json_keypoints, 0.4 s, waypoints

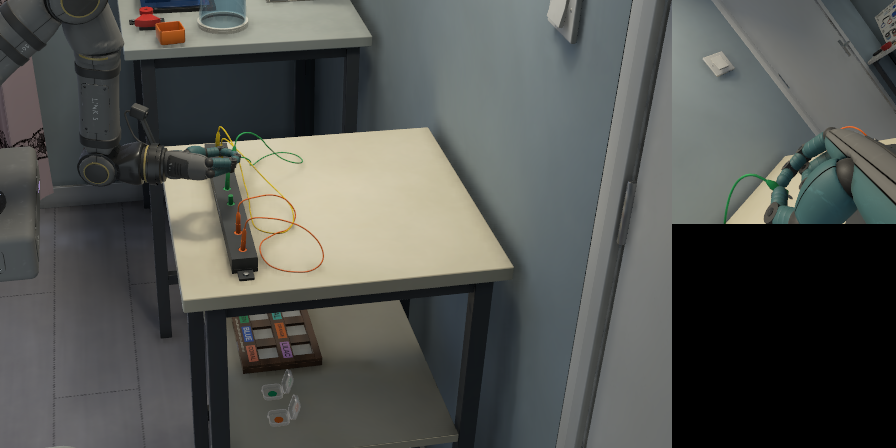R 493 55 116, 92 38 -6, 38 -92 5, 0, tips 14 31 90, 16 44 91, 5 38 52. Base. Camera 290 -1520 965, 19 83 -52, 98 -21 3
{"arm": {"points": [382.3, 9.3, 123.3, 489.3, 64.1, 115.7, 497.0, 45.6, 116.7], "thumb": [13.7, 30.9, 90.5], "index": [16.3, 43.8, 91.0], "middle": [5.4, 37.7, 52.3]}, "base": [0.0, 0.0, 0.000]}

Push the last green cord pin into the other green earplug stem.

{"arm": {"points": [373.6, 14.2, 117.8, 483.0, 64.5, 117.7, 489.8, 45.7, 117.7], "thumb": [15.9, 44.3, 82.8], "index": [18.7, 30.6, 80.7], "middle": [5.4, 37.8, 52.2]}, "base": [-0.2, 0.0, 0.000]}
